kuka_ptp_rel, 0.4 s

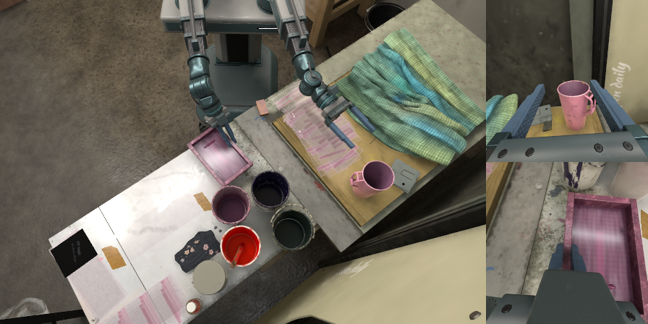R joints -10 47 63 21 -59 -38, 660 17 63, 45 40 -80, 67 -75 0, 13. L joints 13 41 49 -84 -27 -95, 711 431 241, 77 64 -5, 64 -77 1, 80. Torso joints 465. Camera 1162 90 1153, -36 -2 -93, -3 100 -1

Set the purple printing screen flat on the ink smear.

R: PTP_REL {A1 -4.31, A2 2.1, A3 2.0, A4 -4.74, A5 2.74, A6 8.92}
R: GRIP(0.0)
